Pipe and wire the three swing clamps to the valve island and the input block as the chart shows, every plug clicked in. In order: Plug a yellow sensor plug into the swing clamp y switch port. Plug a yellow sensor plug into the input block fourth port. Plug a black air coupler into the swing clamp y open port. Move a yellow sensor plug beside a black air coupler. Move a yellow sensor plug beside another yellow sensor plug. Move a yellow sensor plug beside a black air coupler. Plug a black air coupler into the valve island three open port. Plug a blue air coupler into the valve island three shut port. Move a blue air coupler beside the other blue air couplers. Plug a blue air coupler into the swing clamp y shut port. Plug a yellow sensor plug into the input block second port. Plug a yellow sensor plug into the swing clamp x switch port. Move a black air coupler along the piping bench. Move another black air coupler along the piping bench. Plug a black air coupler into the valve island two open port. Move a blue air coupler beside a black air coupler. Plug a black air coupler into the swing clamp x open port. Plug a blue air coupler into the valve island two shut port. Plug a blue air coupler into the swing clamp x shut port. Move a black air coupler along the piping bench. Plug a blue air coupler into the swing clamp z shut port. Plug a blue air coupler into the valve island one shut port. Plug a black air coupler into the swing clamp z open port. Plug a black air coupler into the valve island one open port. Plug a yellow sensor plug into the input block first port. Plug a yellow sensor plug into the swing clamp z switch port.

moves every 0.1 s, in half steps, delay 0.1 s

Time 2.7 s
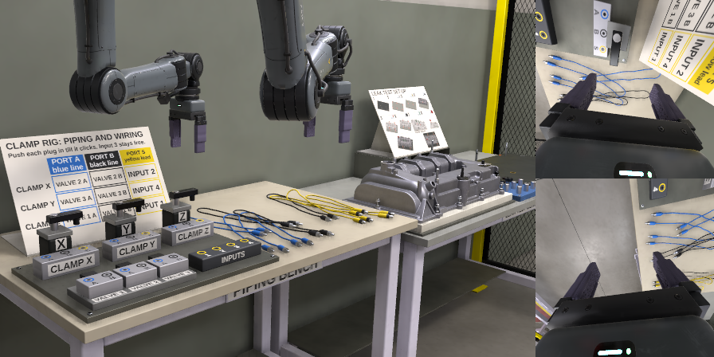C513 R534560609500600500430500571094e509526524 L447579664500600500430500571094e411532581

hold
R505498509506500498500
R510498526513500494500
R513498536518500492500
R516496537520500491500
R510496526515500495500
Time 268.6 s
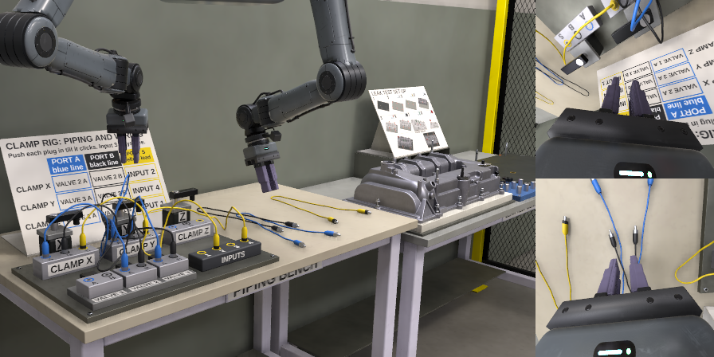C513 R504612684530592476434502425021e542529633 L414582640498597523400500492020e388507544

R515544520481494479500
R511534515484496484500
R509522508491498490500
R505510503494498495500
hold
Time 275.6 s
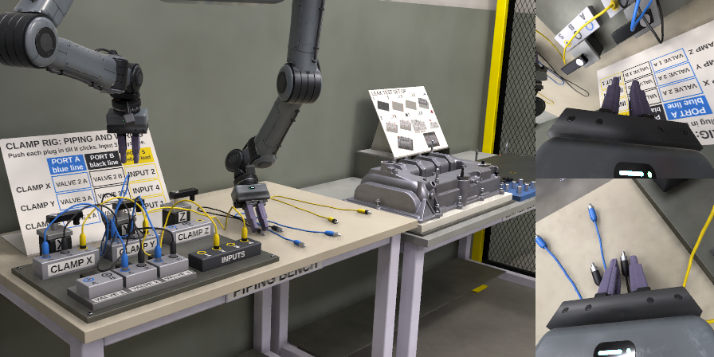C513 R497632661529571436409500459020e519532646 L414582640498597522400500492020e388507543

hold
hold
hold
hold
hold
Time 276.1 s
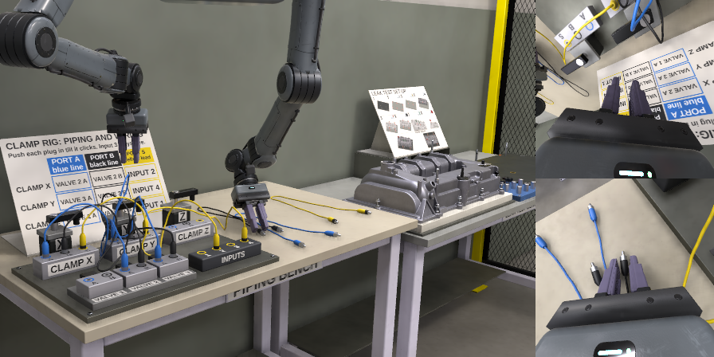C513 R497632661529571436409500459020e519532646 L414582640498597522400500492020e388507543

R500498500
R499484498
R499464498
R509460501500496500500
R524466503502488499500
R542478506503478501500
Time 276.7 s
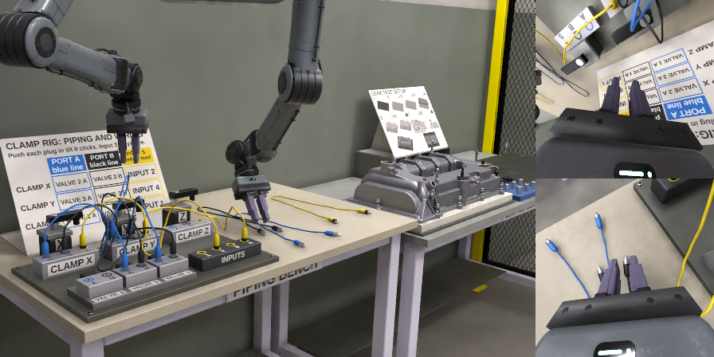C513 R498625661530572437410500456020e519531640 L414582640498597522400500492020e388507543

R557492507504468505500
R566498511504464505500
R566500511506464505500
R564500511506464505500
R564500511504464505500
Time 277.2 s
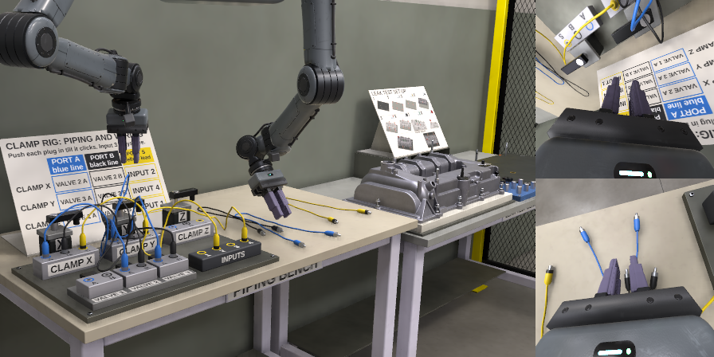C513 R514623663545576452428499431020e531531635 L414582640498597522400500492020e388507543

R564500509504464505500
R564500509506464505500
R555500508506470505500
R540500508503478503500
R523500505501486502500
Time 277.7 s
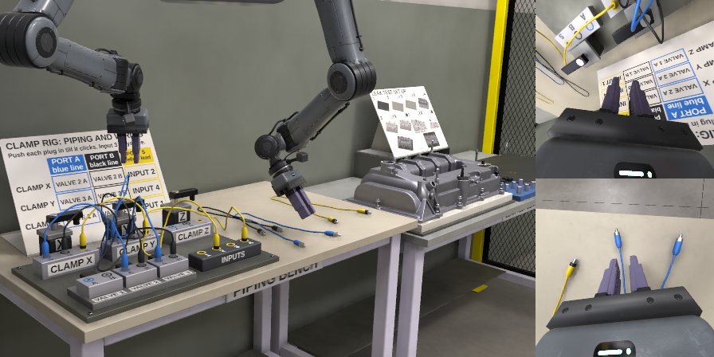C513 R531623666554580472453500411020e550527637 L414582640498597522400500492020e388507543

hold
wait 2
R500500500
hold
hold
R518508492498502494500
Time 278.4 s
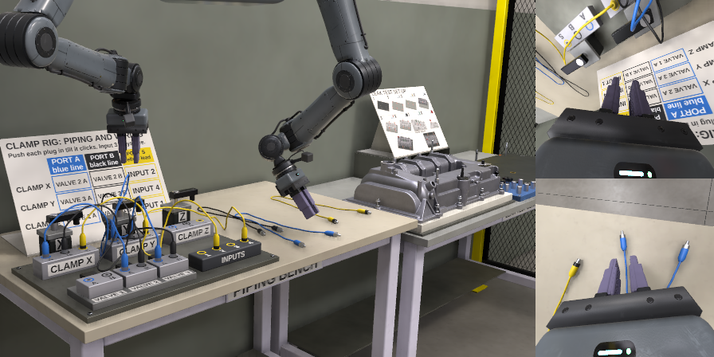C513 R533623666554580474457500410020e554526638 L414582640498597522400500492020e388507543

R537518484494504489500
R546522479494504487500
R547522477493502485500
R538522482494502489500
R522522491498502494500
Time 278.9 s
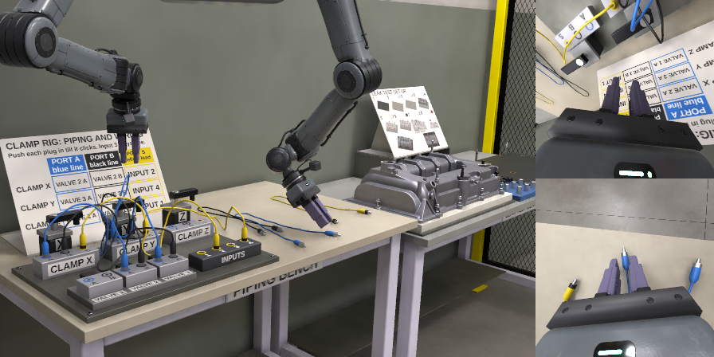C513 R543628661562572469455500411020e554526641 L414582639498597522400500492020e388507543

R511522494
R505520496500500500480
R502512499
hold
R500502500
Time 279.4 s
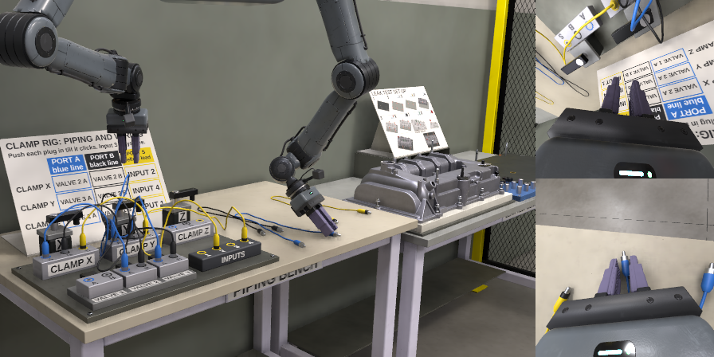C513 R546633661563571468454501411020e554527645 L414582640498597523400500492020e388507543

hold
hold
hold
hold
hold
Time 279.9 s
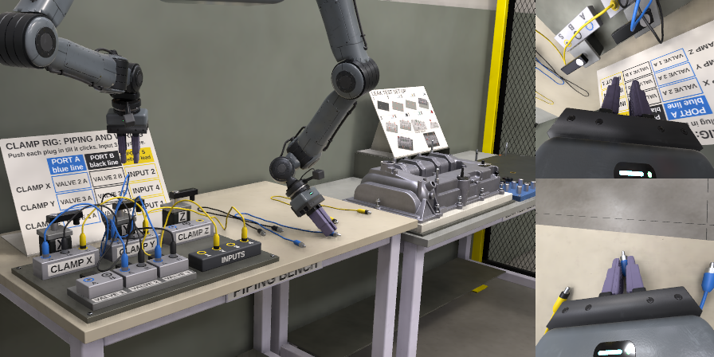C513 R545633660563571468454500411012e554527645 L414582640498597522400500492020e388507543

hold
hold
hold
hold
hold
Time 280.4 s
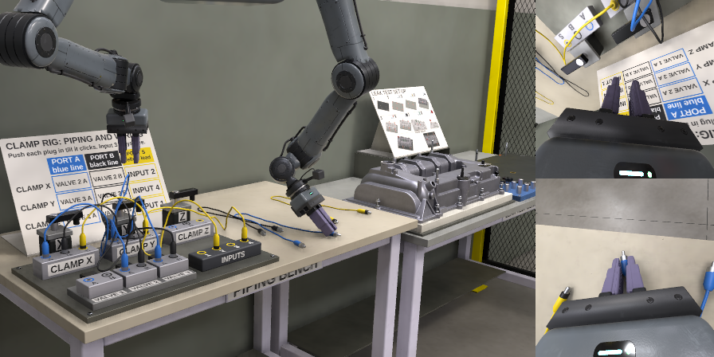C513 R546633660563571468454501411012e554527645 L414582640498597522400500492020e388507543

hold
hold
hold
hold
R500498500
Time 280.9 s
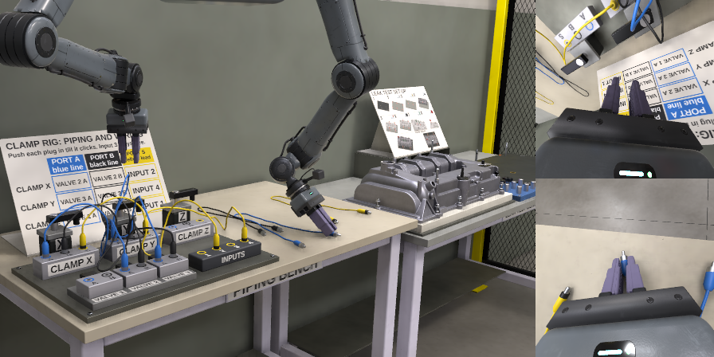C513 R546633660563571468454501411012e554527645 L414582640498597522400500492020e388507543

R500494500
R500476500502500506500
R497460499506500513500
R497452499507500517500
R486452502507500517500
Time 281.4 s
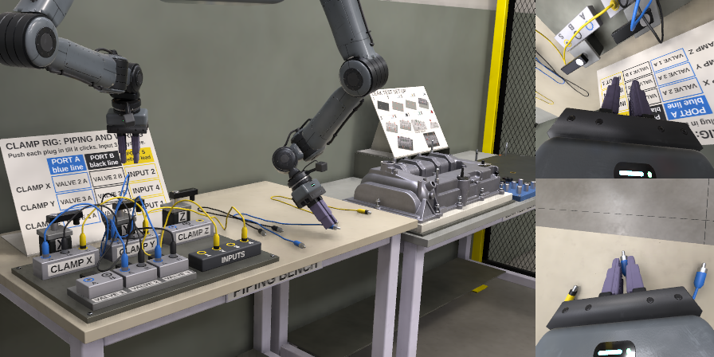C513 R545627660558576470454500411012e558525640 L414582640498597522400500492020e388507543

R459456509510498520500
R431460513512496524500
R415464516510496526500
R405466517511494528500
R403466518511494528500
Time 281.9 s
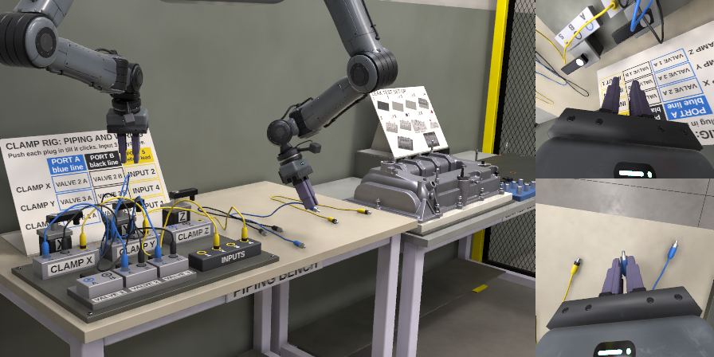C513 R529615664540589480457499410012e561522628 L414582640498597522400500492020e388507543

R404466520511494528500
R403466518512494530500
R404464520512494530500
R404464520511496528500e498508526
R401464519511496528500e501508537
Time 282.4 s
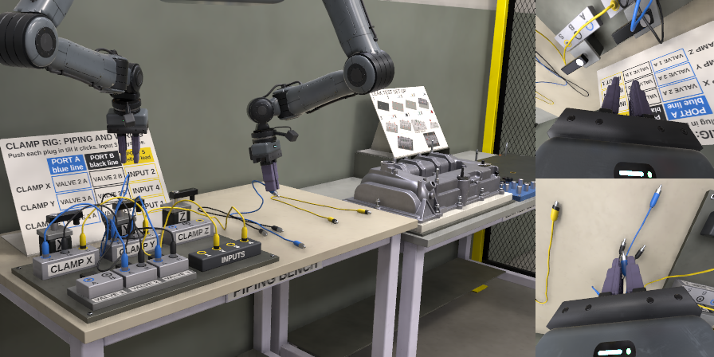C513 R502605669515599492463498407012e559522628 L414582639498597522400500492020e388507543

R404464520511494528500e504506541
R403464518511494528500e506506546
R403462518512494530500
R405462519511494528500
R421468515510496524500
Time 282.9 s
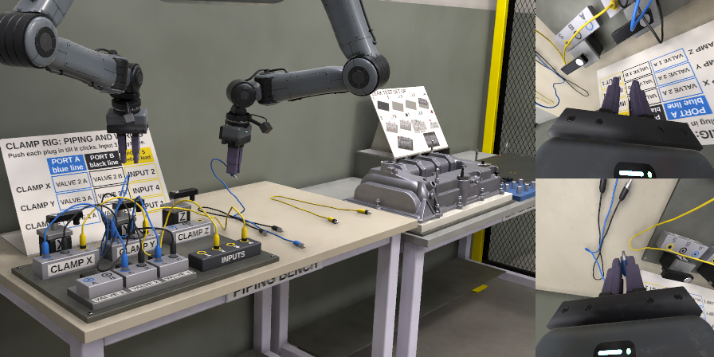C513 R474595674488599503468500405012e560524640 L414582640498597523400500492020e388507543

R438474511508498518500
R469486508504498511500
hold
hold
hold
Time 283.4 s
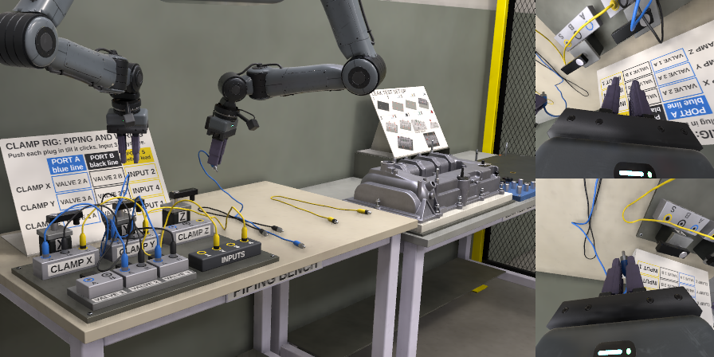C513 R463590676477597507470500405012e559524649 L414582640498597522400500492020e388507543

hold
hold
B499498502
B498492507
B497484515
B496475523
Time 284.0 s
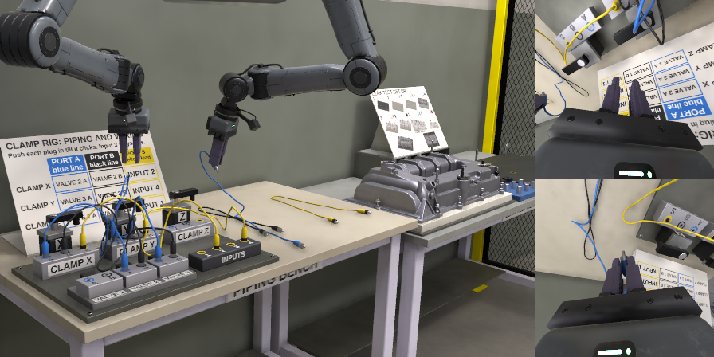C513 R465590676477597507471500404012e561524650 L415582639498597522400500491020e390507543

B494467530
R502500499 B493459537
B492452544
B492447549
B492443553
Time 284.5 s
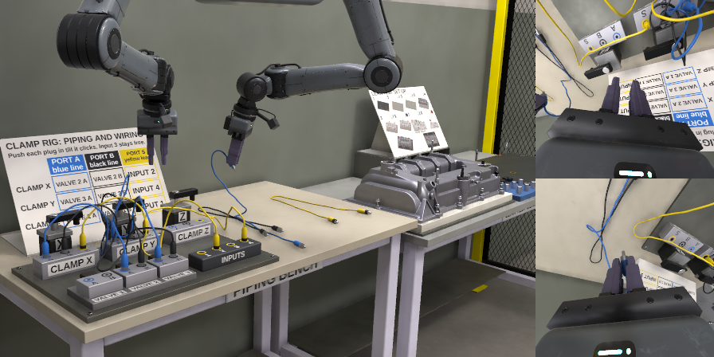C513 R477590681476597504485500401012e575524666 L434582637495597522403500477020e420507538

B491438556
B490435559
B490434561
B491433561
B491433561
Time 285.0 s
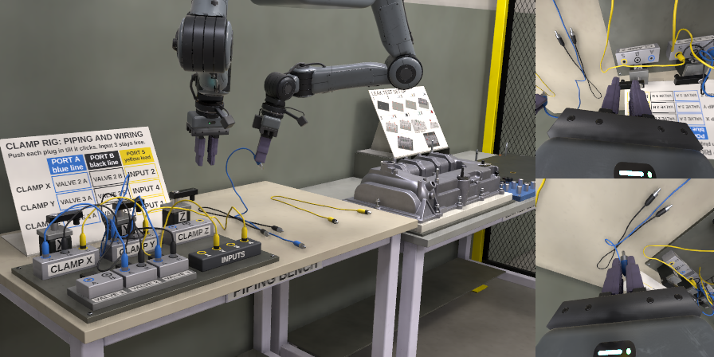C513 R496590691476597498508500400012e594524698 L464582638490597520410500456020e471507539

B491435559
B491438557
B491442554
B492447549
B493453543
